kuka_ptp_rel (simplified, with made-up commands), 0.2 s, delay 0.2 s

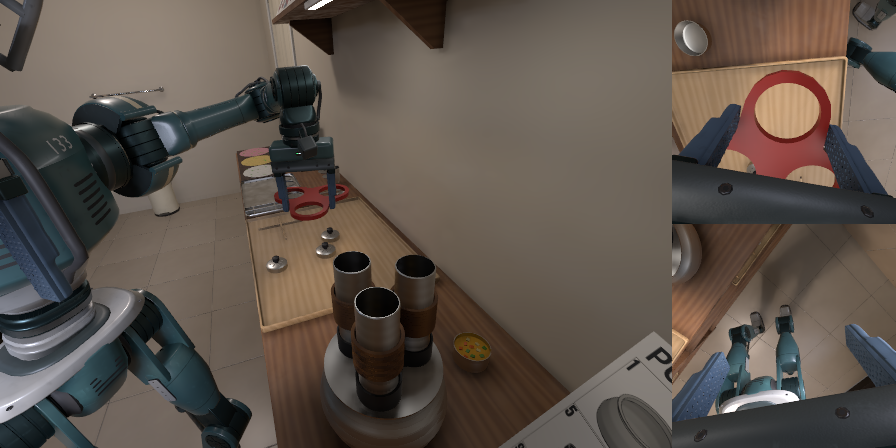R joints 129 47 -96 109 -57 103 -116, 369 -188 1244, 0 0 -100, 0 -100 0, 110. L joints 103 67 -89 120 101 -100 -18, 372 284 1109, -1 1 -100, -95 -31 1, 79. Torso joints 460. Base. Camera 613 -223 1364, -31 82 -48, 95 31 -8

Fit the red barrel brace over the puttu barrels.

L: PTP_REL {A1 -0.23, A2 -9.09, A3 0.52, A4 -7.65, A5 -0.13, A6 -0.52, A7 -0.55}
L: GRIP(69.4)
